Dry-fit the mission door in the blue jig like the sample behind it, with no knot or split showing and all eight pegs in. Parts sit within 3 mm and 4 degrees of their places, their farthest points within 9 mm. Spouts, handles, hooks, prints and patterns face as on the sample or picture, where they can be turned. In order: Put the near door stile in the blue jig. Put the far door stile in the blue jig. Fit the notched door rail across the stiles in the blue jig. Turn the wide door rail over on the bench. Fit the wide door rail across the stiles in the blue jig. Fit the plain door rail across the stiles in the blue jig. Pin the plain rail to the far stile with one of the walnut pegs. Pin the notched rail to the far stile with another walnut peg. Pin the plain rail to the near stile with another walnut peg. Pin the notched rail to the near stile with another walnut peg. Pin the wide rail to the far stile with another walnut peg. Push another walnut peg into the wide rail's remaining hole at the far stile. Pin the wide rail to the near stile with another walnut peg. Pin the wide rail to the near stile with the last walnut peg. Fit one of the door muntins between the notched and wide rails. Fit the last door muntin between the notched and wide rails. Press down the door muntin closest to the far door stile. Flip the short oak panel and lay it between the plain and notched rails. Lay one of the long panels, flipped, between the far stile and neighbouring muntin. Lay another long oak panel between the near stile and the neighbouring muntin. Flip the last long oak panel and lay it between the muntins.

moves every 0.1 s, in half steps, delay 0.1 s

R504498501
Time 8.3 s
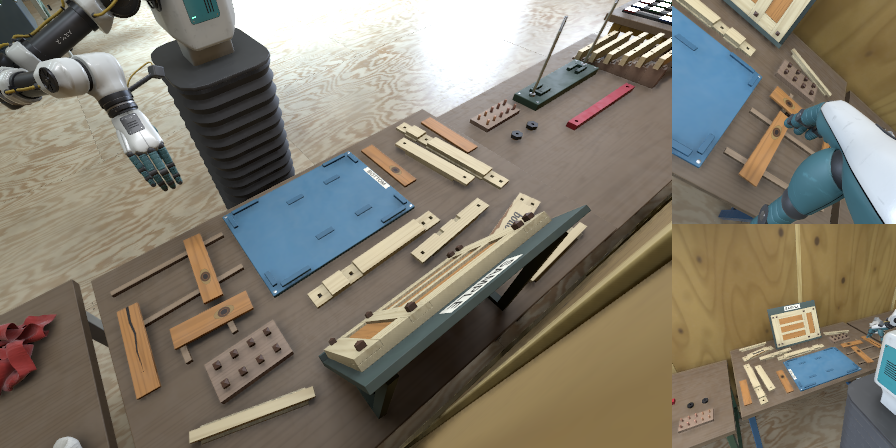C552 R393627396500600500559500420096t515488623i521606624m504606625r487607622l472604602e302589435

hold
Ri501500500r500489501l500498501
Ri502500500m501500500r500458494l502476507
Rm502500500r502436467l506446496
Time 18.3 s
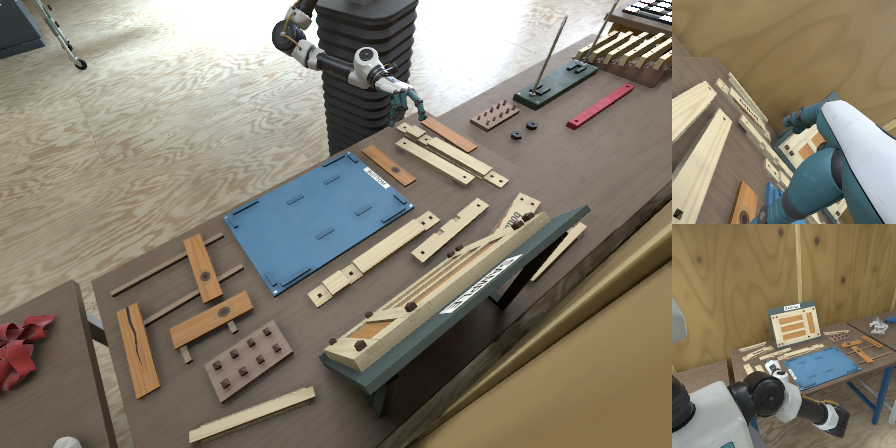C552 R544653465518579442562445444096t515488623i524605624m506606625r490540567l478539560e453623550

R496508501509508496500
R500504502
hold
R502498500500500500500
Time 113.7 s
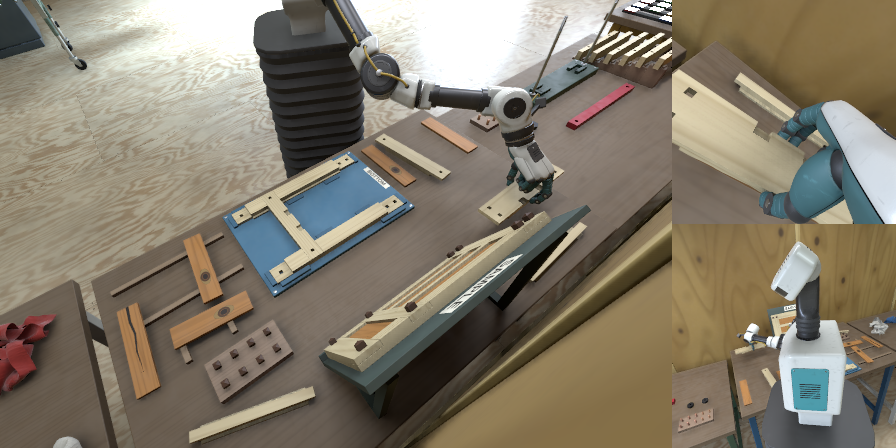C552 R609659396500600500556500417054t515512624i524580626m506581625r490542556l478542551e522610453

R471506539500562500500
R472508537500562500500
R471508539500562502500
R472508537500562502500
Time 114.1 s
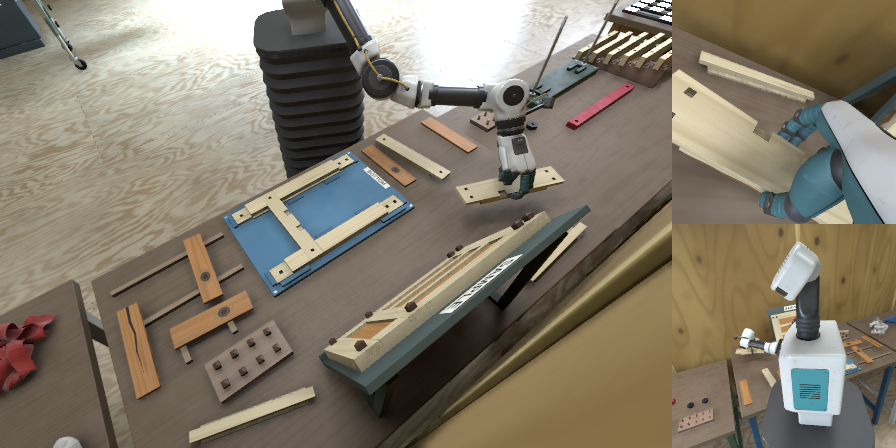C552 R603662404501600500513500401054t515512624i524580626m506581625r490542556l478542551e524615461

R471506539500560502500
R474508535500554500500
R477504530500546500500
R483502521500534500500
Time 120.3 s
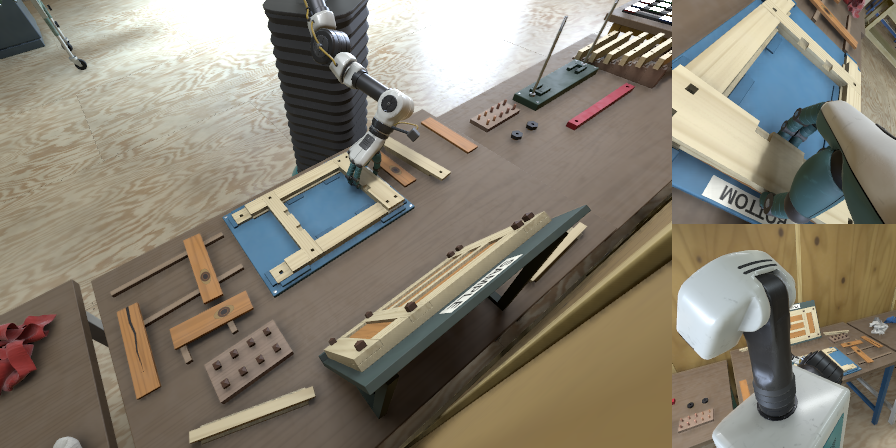C552 R512676429499600500418500443054t515511624i524580625m506580626r490543555l478542551e489615512

R494498511
R493498513
R495500513
R495502511
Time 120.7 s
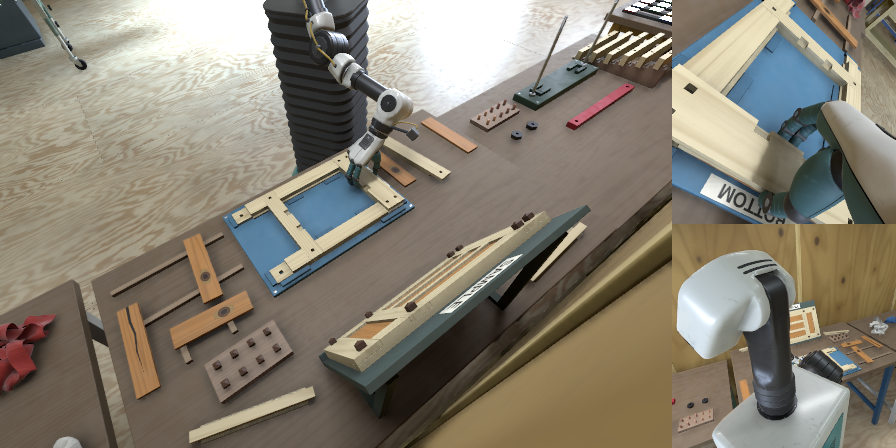C552 R511676429500600500418499442054t516512624i525580625m506581626r490543555l478542551e487617512

R495504511502500500500
R495506511
R494508511
hold
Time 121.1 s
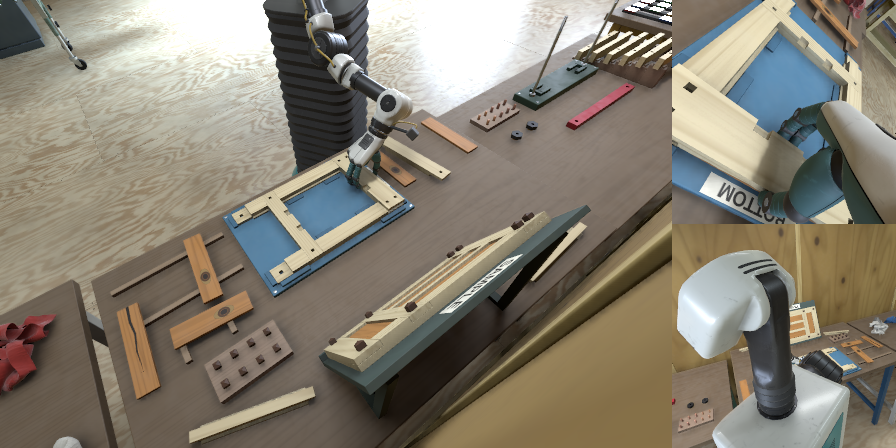C552 R511676430500600500419499442054t517512624i525580625m506581626r490543555l478542551e487617512

hold
Rt498521497
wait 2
R496508509t499530494i497484497m500485496
R499512506t499532493i497483497m500484496
R499512504t499534493i497482497m499483496
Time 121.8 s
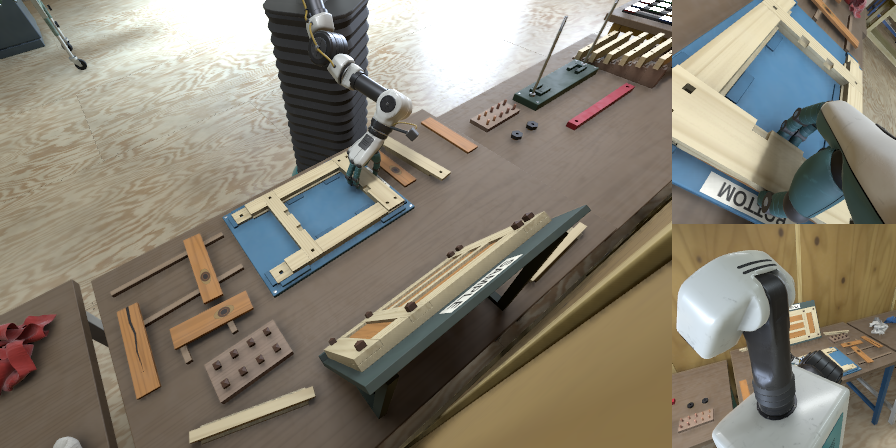C552 R511677429500600500419500442054t517512624i525580625m507580625r490543555l478542551e488616512

R499512504
hold
hold
hold
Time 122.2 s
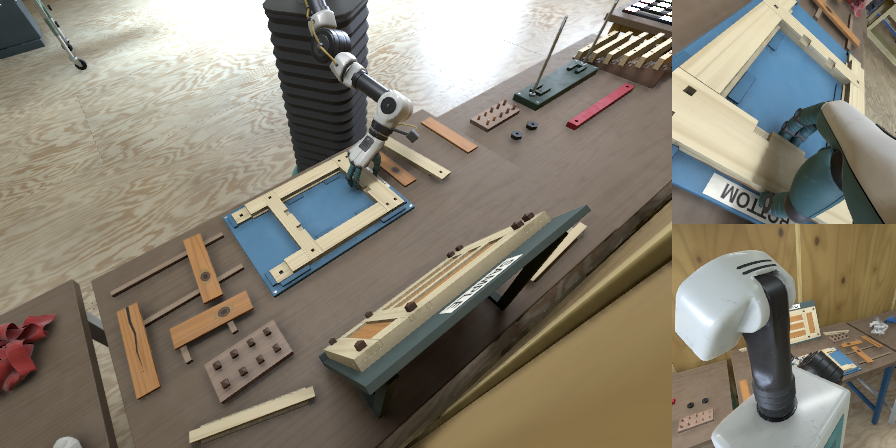C552 R512677429500600500418500442053t515512624i524580625m506580625r490543555l478542551e490615512

R500498500500500500500
hold
R500498502
hold
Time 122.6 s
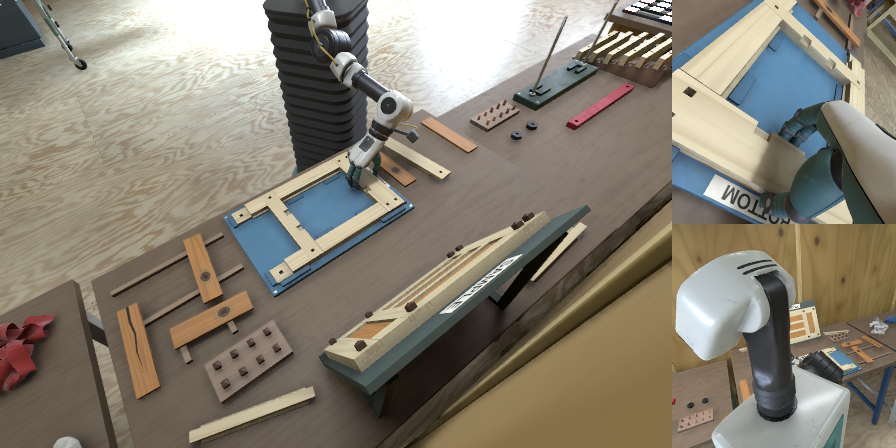C552 R512677429500600500418500442053t514511624i523579625m505580625r490543555l478542551e490615512

hold
R499494504
hold
R500496502
hold
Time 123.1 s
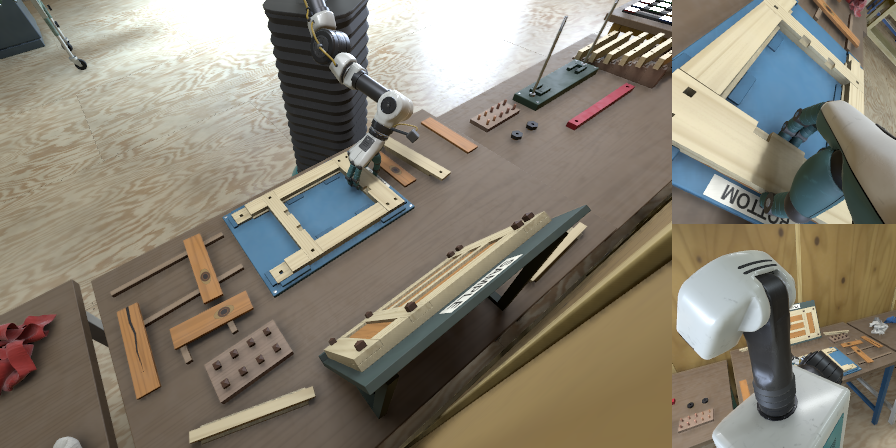C552 R512677429500600500418500443053t514511625i523579625m505580625r490543555l478542551e489615512

R499494504
hold
hold
hold
Rt502531494i499485498m501485497
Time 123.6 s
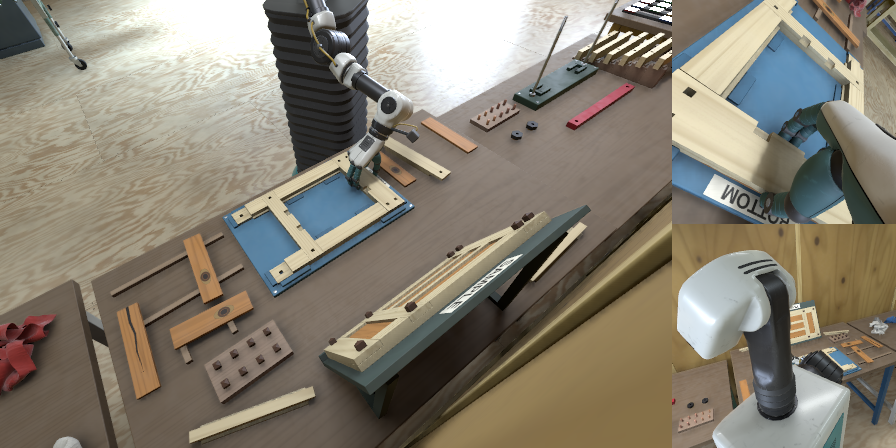C552 R512677429500600500418500442054t515511625i524580625m506580626r490543555l478542551e489616512

Rt501514499i500493500m500493499
Rt500499500i500501500m500501500
Rt500497500i500502500m499502500
Rt500496500i499504500m500504500
Rt500493500i500508500m500508500r500499502l500499501
Rt500495500r500498506l501498505
Rt500498500i500504500m501504500r500499505l500499504
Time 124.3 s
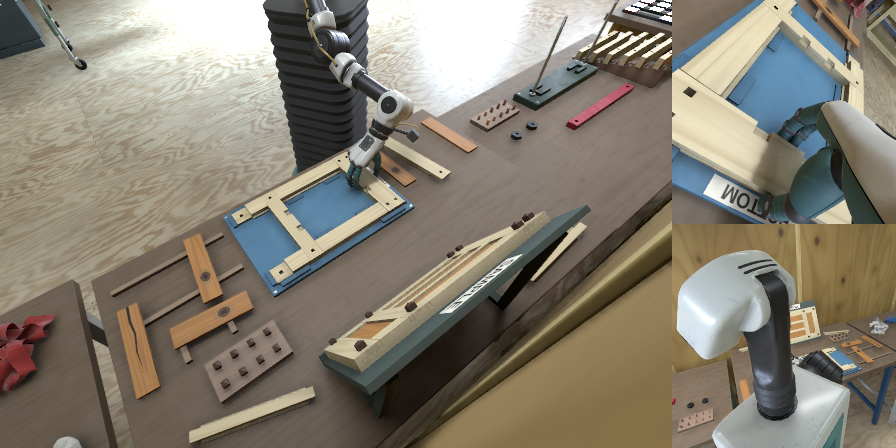C552 R512677429500600500418500442063t515507625i523584626m505585626r490542556l478541551e489616512

Rr500499507l501498504
R497492503t500501500l500499504
R499486506502500500500t500501500r500499504l501499504
R498474508l500501503
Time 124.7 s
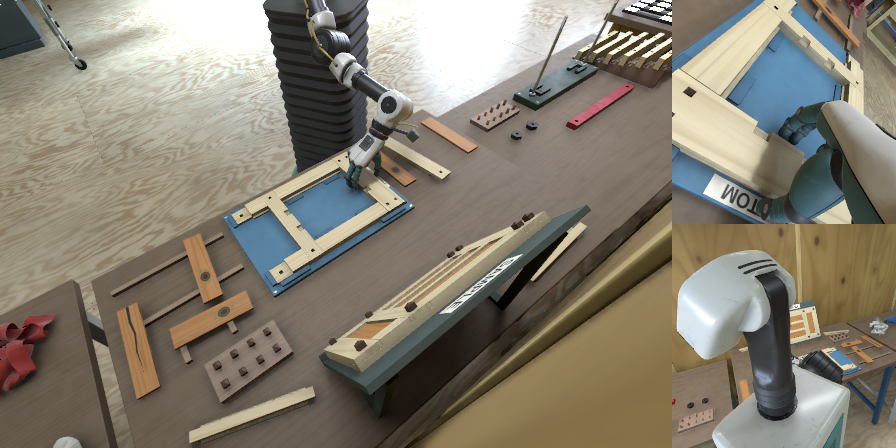C552 R512676429500600500418500442069t515505625i523588625m506589626r490540564l478539557e489616512

R498460508r500500502l501500502
R498464526l500500501
R499476553
R498492575500500500500
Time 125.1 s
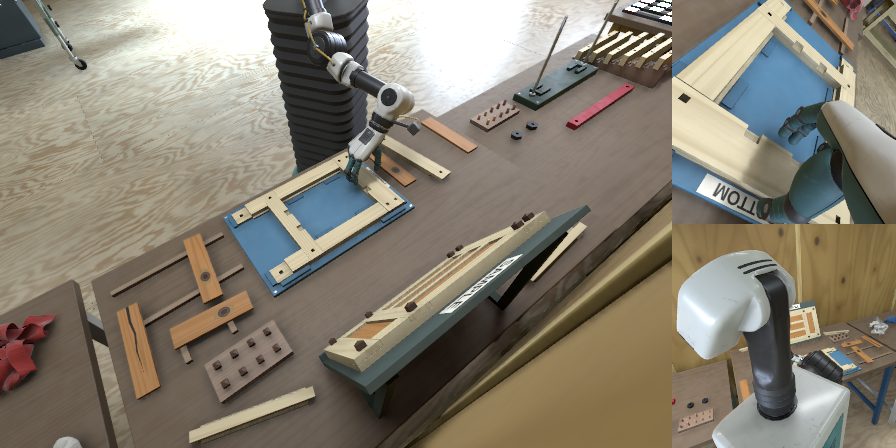C552 R512671432499600501418500442069t515505625i523588625m506589626r490540566l479539560e483619513

R499496582
R498506565
R500516537
R499522516500500500500
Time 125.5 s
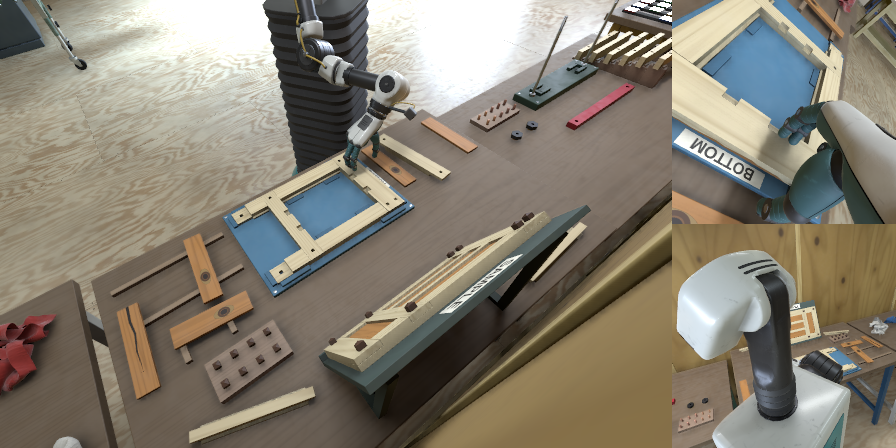C552 R511671445500600500418500442069t515505625i523588625m506589626r490540566l479539560e476624518

R498522508
R498524510
R497530512
R497536512
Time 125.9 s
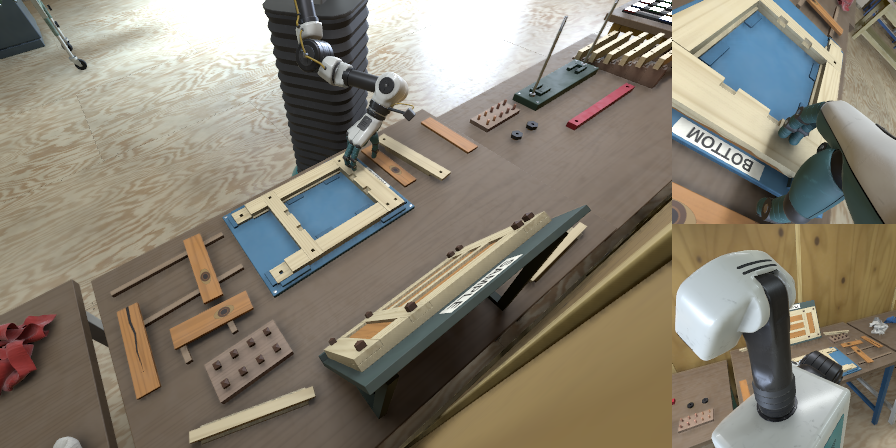C552 R511673446499600498418498442069t515505625i523589625m507588624r490540566l479539560e476626520

R495542513i500499500
R497542514
Rm499500502
hold
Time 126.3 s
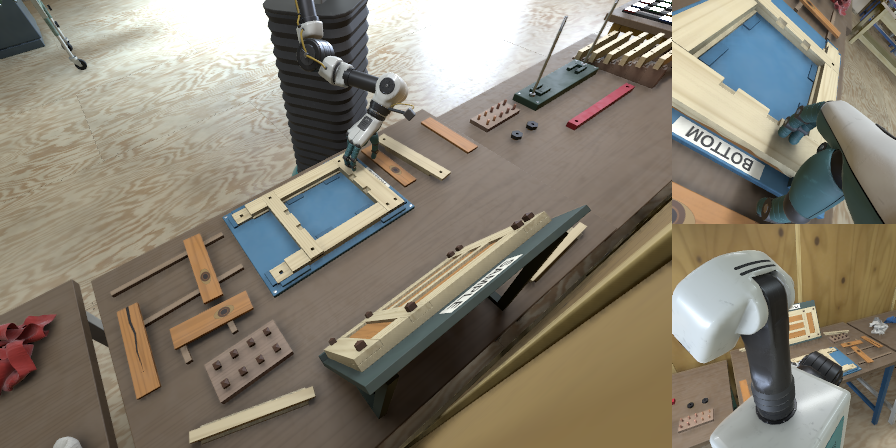C552 R511674447497600495419495442069t515505625i524589625m507589624r490540566l479539560e477626521

Rm498500503
Ri499498501
R496534509
R496520509m497500504
R496504507i499497501
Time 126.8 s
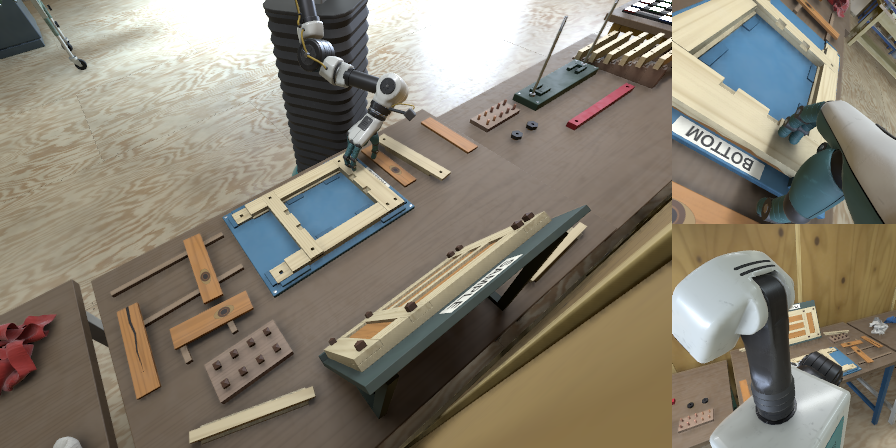C552 R511674447497600495419494442069t515505625i524589625m507589624r490540566l479539560e477626521

R497484505i499497500
R495468503i500499500
R489458494i500501499m499500501
R474462480m501500499
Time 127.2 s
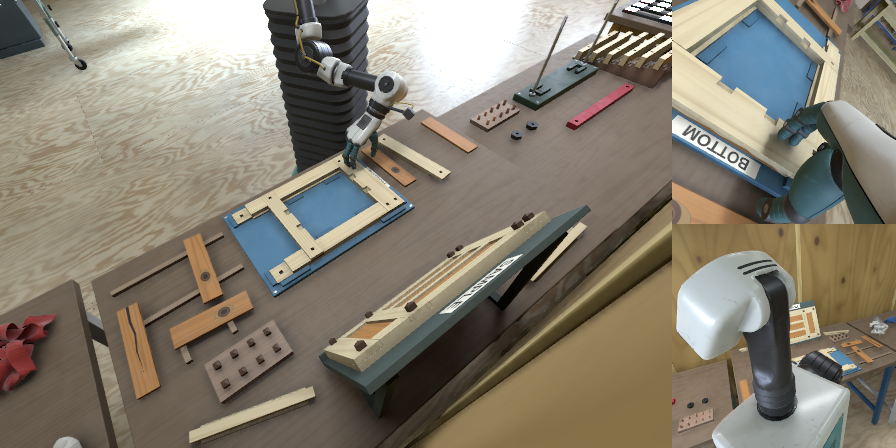C552 R510672447498600500419499442068t515505625i523586626m505589627r490540566l479539560e475626520

R449478462m502500498
R424490447
R408496435
R400496431
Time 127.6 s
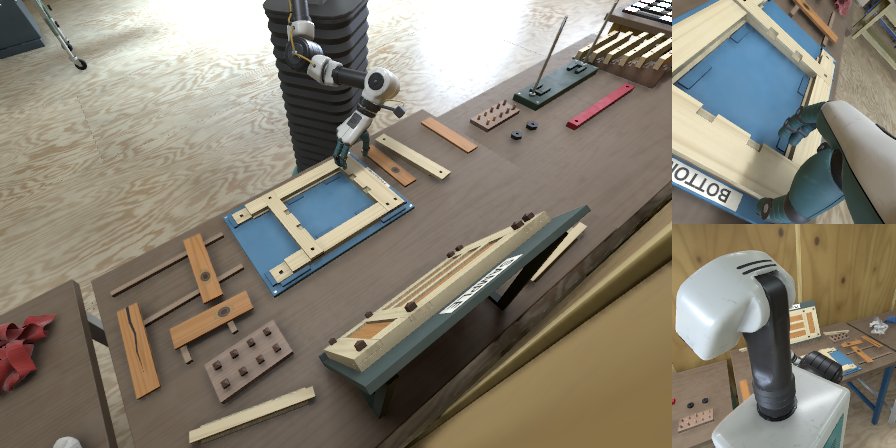C552 R502667440500600500418500442068t515505625i523588625m506588626r490540566l479539560e466621514

R400496431
R400494431
R402496432
R402494432
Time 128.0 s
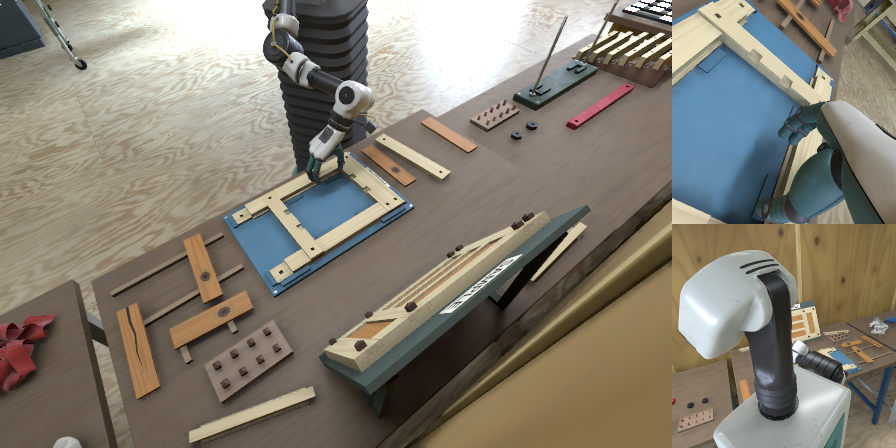C552 R482667426500600501418500442068t515505625i523588625m506589626r490540566l479539560e453612506

R406496434
R415498440
R436504455
R459512473498500500500
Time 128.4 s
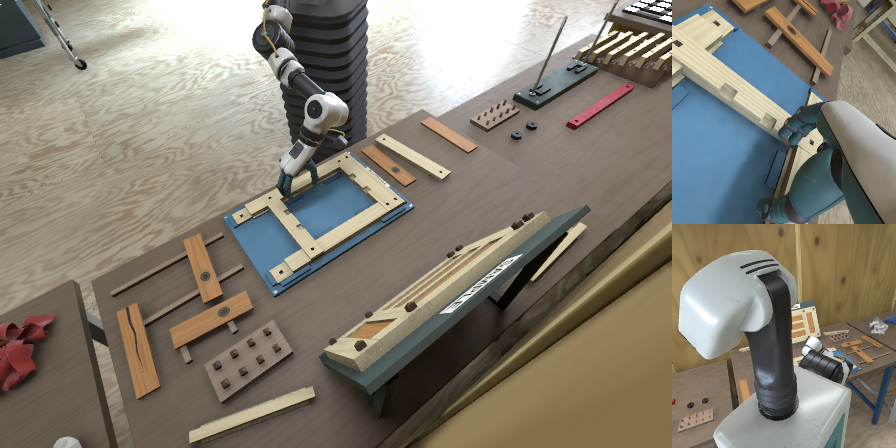C552 R464667412500600501418500442068t515505625i523588625m506589626r490540566l479539560e450605500

R483524492
R495532503
R500530508
R500524508
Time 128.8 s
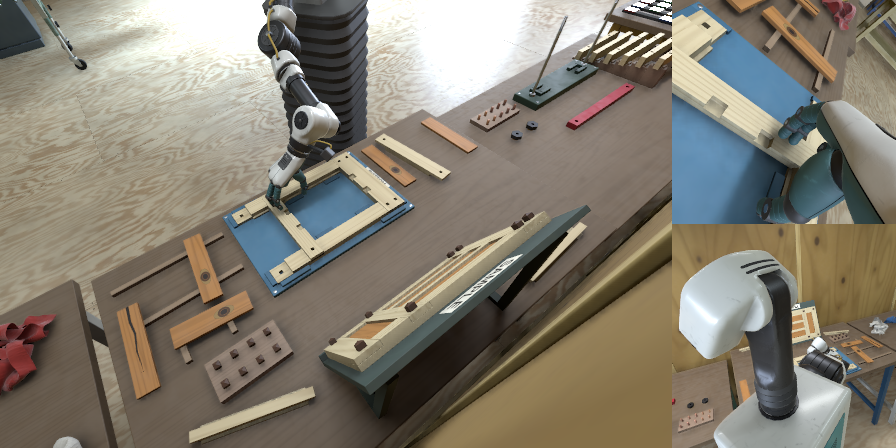C552 R458673408500600500418500442068t515505625i523588625m506588625r490540566l479539560e456606500

R499524512
R497530514
R497536514i501501501
R497542516
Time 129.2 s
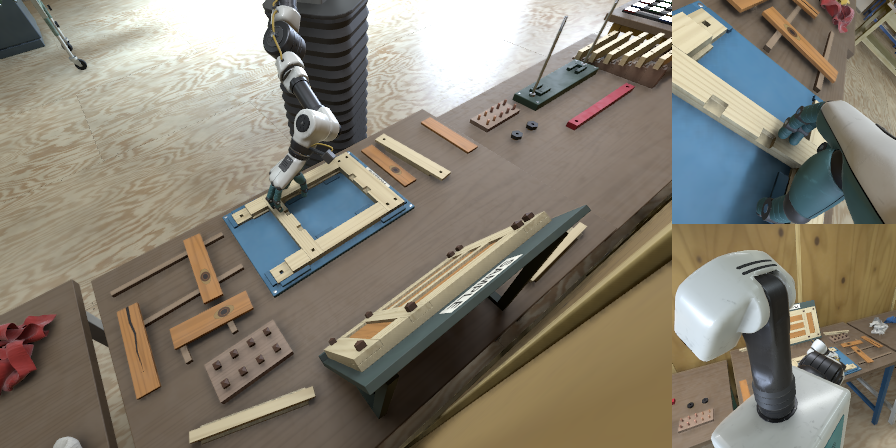C552 R458673408499600498419497442067t515505625i523587625m507587624r490540566l479539560e457607500

hold
Ri500503501m499502502
R499540514m499503503
hold
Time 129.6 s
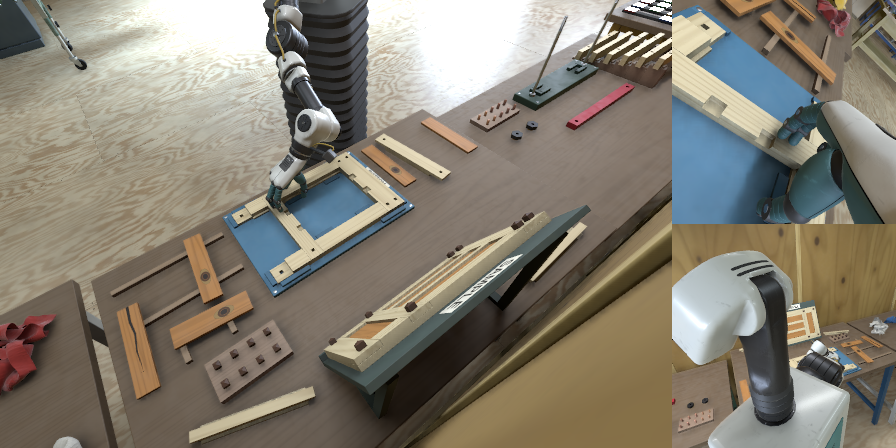C552 R458674408497600495419495442067t515505625i524586625m507587624r490540566l479539560e458608501

Rt500501500i501500500m499499502
R498514510508502493500t500504500i500497500m500497501
R499478506502500498500
R509456506500498500500t500504500m499496501
